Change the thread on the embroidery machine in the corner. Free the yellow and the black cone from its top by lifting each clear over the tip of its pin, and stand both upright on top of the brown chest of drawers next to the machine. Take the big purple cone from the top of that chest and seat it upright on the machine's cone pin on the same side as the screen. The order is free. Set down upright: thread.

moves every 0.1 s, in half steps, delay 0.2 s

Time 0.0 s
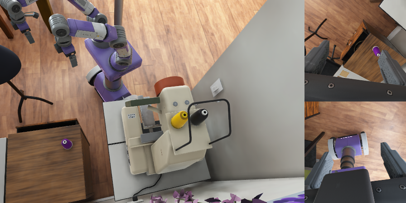C565 R366776457500600500441500581094e414729513 L438739403500600500559500419094e497720429

hold
R500496500 L500496500
R500486500e500486500 L500486500e500486500
R500474500e500472500 L500474500e502472499
R500460500e500460500 L500462500e500460500
R500452500e499458498 L500452500e496458500
R500446500e501456497 L500444500e493454508
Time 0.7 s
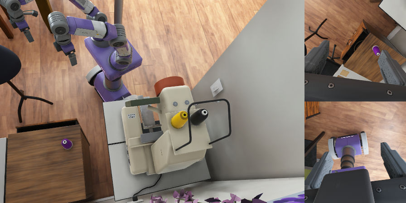C565 R366772457500600500441500581094e414726513 L438735403500600500559500419094e496717429

R500452500e500456500 L500452500e497454504
R500454500e500456500 L500454500e501456502
R500458500e500456500 L502456499e502456499
R500456500e500456500 L500454500e501456502
R500456500e500456500 L500456500e502456499
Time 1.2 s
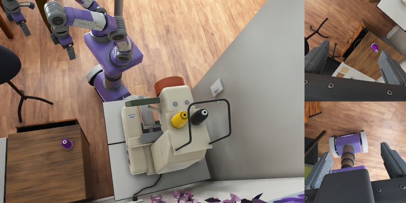C565 R366758457500600500441500581094e414714513 L439722403500600500559500419094e495705430

R500454500e500456500 L498456501e501456497
R500454500e502456499 L500454500e500456500
R500456500e500456500 L500454500e501456502
R500456500e500456500 L500456500e501456497
R498462501e501456502 L500462500e503458494
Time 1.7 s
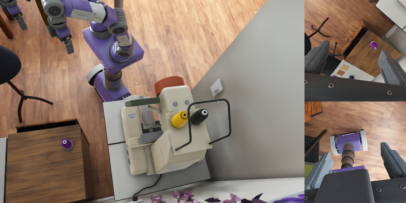C565 R366746457500600500441500581094e414702513 L439710403500600500559500419094e495693430

R500470500e501458502 L499470498e509458495
R500482500e501472502 L499482498e508472498
hold
R500500500
hold
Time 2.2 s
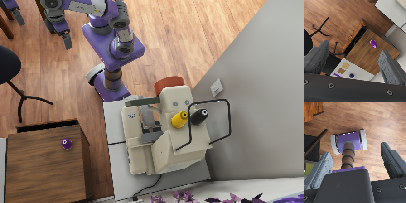C565 R366738457500600500441500581094e414691513 L438702403500600500559500419094e497682429

hold
hold
L515500494495502496500
L530500484489506492500
L551498473480510488500
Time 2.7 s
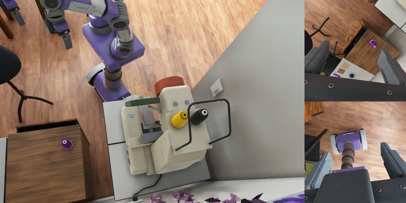C565 R366738457500600500441500581094e414691513 L439702403500600500559500419094e497682429

L569496464475512484500
L581496460474514480500
L580498458473516478500
L569498464475514479500
L558496469482512483500
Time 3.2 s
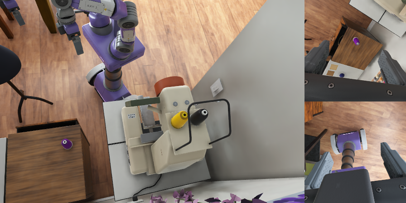C565 R366738457500600500441500581094e414691513 L455702394513597479548476416094e507681430

L553496472484512483500
L562494467483514480500
L575494463481518476500
L582492459481520472500
L584492458482520471486
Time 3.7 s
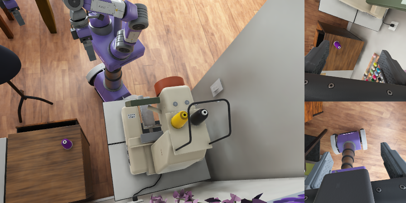C565 R366738457500600500441500581094e414691513 L472701385525588460531453417094e519682430

L582490459484518470500
L581490460488518468500
L579490461489520467500e549512519
L577490462491520466500e548510531
L578490463491518466500e542510537
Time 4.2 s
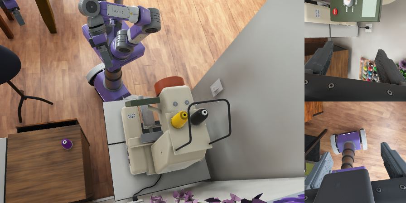C565 R366738457500600500441500581094e414691513 L494698374538572442500437422080e535685431

L573490463494518467500e538510539
L572488464497518465500e537510535
L570488465499518464500
L571490467499518464500
L569490468499518464500
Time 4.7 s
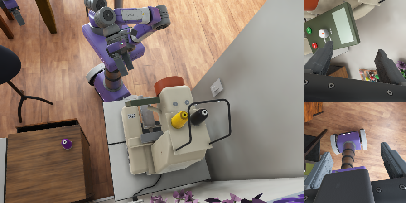C565 R366738457500600500441500581094e414691513 L514695364547555431467438428080e546688440

L568488466499516464500
L566488467499516464500
L566488467499516464500
L566488467499518464500e538528521
L566490467499518464500e537530519
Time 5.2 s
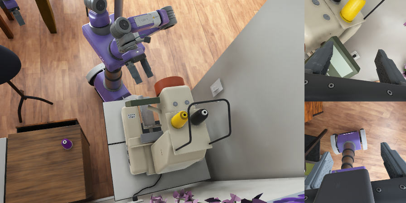C565 R366738457500600500441500581094e414691513 L532693355551538423438454436080e556693446

L566490467499516464500e534528521
L566488467499516464500e530528523
L565488468499516464500e530528523
L563490469499516464500e530530518
L561490470498516467500
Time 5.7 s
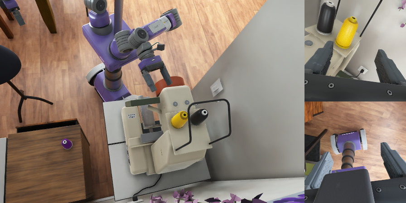C565 R366738457500600500441500581094e414691513 L550690345548521415417478448080e565700451

L550492474499514473500
L534494482500510482500
L516496492499504489500
L505498497
L500500500500500500500
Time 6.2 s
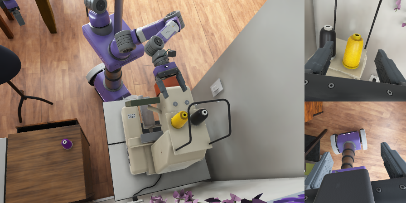C565 R366738457500600500441500581094e414691513 L563688339541509409409499458080e571707455

L500500500
L500500500500500500496
L503510489
L509522475
L518536452e505506470
L524550433e506508456
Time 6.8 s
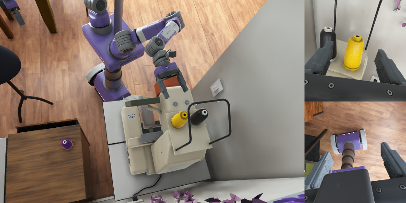C565 R366738457500600500441500581094e414691513 L563688338541509409409500458079e571707455

L525552428e502508449
L527544431e499508451
L526530439e498506454
L523516445e495504457
L520510453e494504463
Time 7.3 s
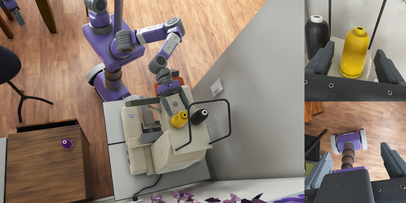C565 R366738457500600500441500581094e414691513 L570700322542509409409500458076e571709444

L518506461e494504467
L512502476
L504500491
hold
L498498501500500500471
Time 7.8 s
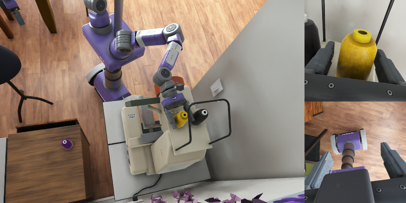C565 R366738457500600500441500581094e414691513 L574702310541508409409500458076e570709435

L500500500
L500500500
hold
hold
hold
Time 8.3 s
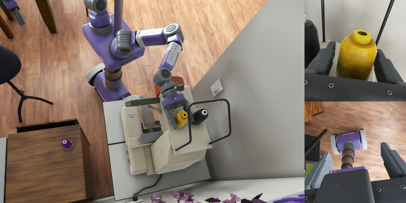C565 R366738457500600500441500581094e414691513 L574702310541508409409500458065e570709434

hold
hold
L500482500500500500490
L500460500
L498438501e480478497
L496428502e478478493
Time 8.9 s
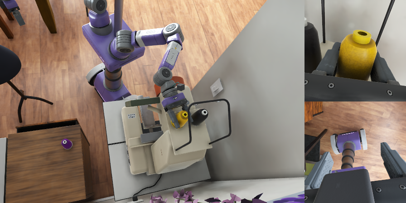C565 R366738457500600500441500581094e414691513 L575700310541509409409500458055e569709435

L483442502500502500500
L466464504500504500500
L436484507500506500500
L408494510500508500500
L391498512500510500500e486488499
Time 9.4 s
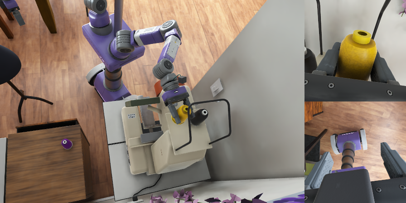C565 R366738457500600500441500581094e414691513 L570687311540509409408500460054e564703434

L388500514500512500500e486490494
L385500513500512500500e480486492
L387500512500512500500e474482489
L385500513500512500500e470480486
L383500514500512500500e467478484
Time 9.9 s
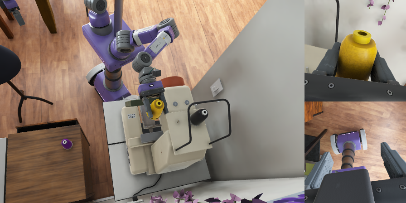C565 R366738457500600500441500581094e414691513 L540686314531509405405500469054e560699433

L383504514500512500500e463478481
L387510512500512500500e458478481
L388518511500512500500e455478483
L388528511500512500500e453478484
L394540509500514500500e451480485
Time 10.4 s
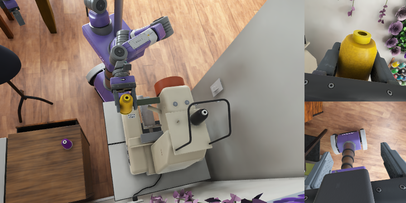C565 R366738457500600500441500581094e414691513 L510688318520509402402500480054e550694429

L398552509500514500500e449480489
L409566507500512500500
L414576505500512500500
L423584504502512499500
L431590502503512501500
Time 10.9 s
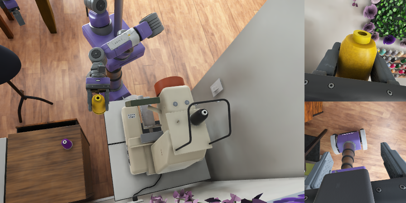C565 R366738457500600500441500581094e414691513 L483702320509508401400500491054e536688426

L439596500501512502500
L442598501500512500500
L440598502500512500500
L440596502500510500500
L442596501501510502500
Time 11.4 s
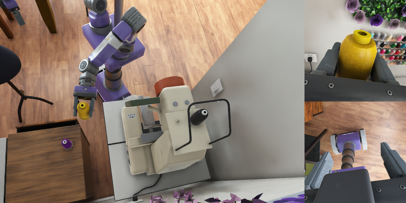C565 R366738457500600500441500581094e414691513 L465727321498508400400500502054e514683425

L442598501501510502500
L442600501500512500500
L442598501502512499500e400548474
L442596501503512501500
L440596502500510500500
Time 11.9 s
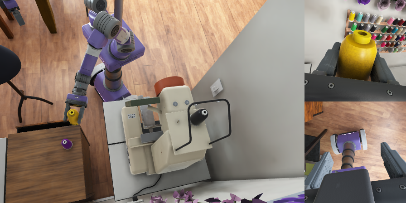C565 R366738457500600500441500581094e414691513 L449754321488508401401500512054e485689419

L442598501500510500500
L440598502500512500500
L442596501500512500500
L443598503500510500500
L443598503500510500500
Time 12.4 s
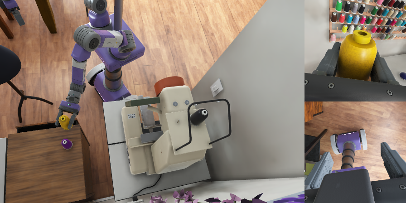C565 R366738457500600500441500581094e414691513 L433780321478509403402500522054e463707412

L440596502500512500500
L442596501502512499500
L443596503502512499500
L443596503500512500500
L440598502500510500500
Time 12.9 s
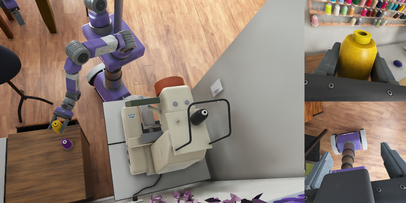C565 R366738457500600500441500581094e414691513 L417806322469509405405500532054e449730406

L440598502500510500500
L443598503500512500500
L449600502500510500500
L458600502500508500500
L470602502502506499500
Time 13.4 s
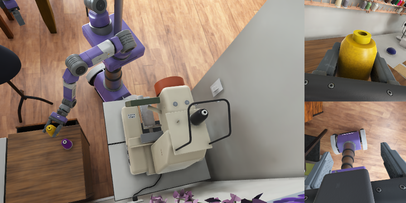C565 R366738457500600500441500581094e414691513 L402833322459508409409500541054e444758405

L480598501
L491578500500504500500
L497552499
L499524498
hold
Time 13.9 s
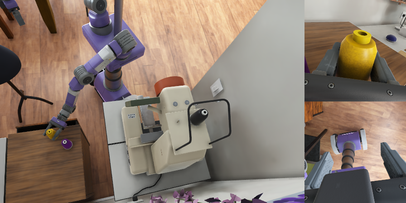C565 R366738457500600500441500581094e414691513 L396858323456509411410499544054e450789407

hold
hold
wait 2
L500500500
L500504500
L500508500
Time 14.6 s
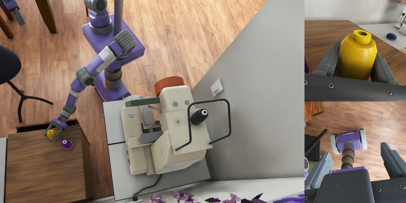C565 R366738457500600500441500581094e414691513 L396859323455509411411500545054e452794408

L500510500
L500510500
L501510502
L500510500
L500512500
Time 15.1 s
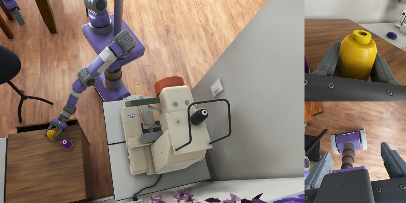C565 R366738457500600500441500581094e414691513 L396862323455509411411500545054e454797408

L500512500
L500510500
L501514502
L500500500500500500500
hold
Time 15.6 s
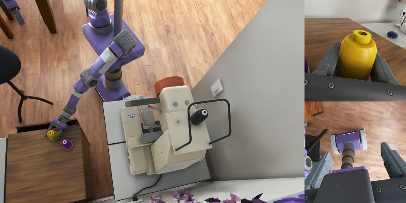C565 R366738457500600500441500581094e414691513 L396864323456508411410500545054e457802410

L500500500
hold
hold
hold
L500500500502500499522
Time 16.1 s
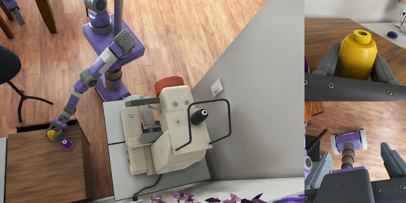C565 R366738457500600500441500581094e414691513 L396864323456508411411500545054e456802410

hold
hold
hold
hold
hold
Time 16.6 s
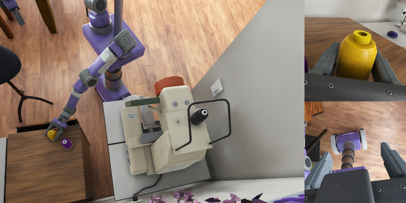C565 R366738457500600500441500581094e414691513 L396864323456509411411500545068e456801409

L501500502
L507498512
L512496527
L524490550
L534486568
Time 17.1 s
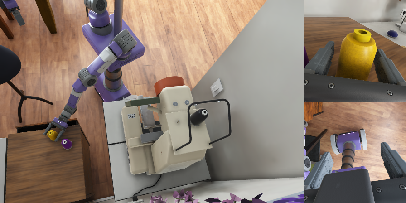C565 R366738457500600500441500581094e414691513 L397863325455509411411500545076e454799409

L540482567500498500500
L545484551500494500500
L557486518500490500500
L569488489500486500500e505478479
L581488469500482500500
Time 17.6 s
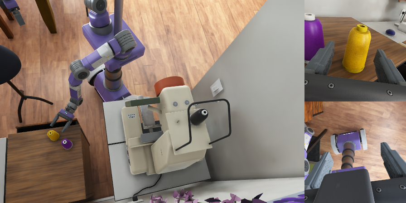C565 R366738457500600500441500581094e414691513 L407860339458510410410500543076e444784412

L582488463500482500500
L569490468500486500500
L547492477500490500500
L525496487500492500500
hold
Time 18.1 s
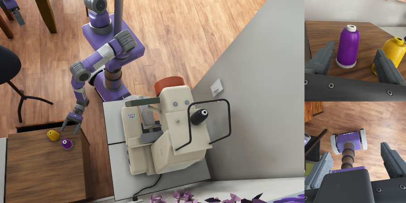C565 R366738457500600500441500581094e414691513 L426857332470510405405500530076e446779406

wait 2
L500500500
hold
L495508487
L489516470
L484524452
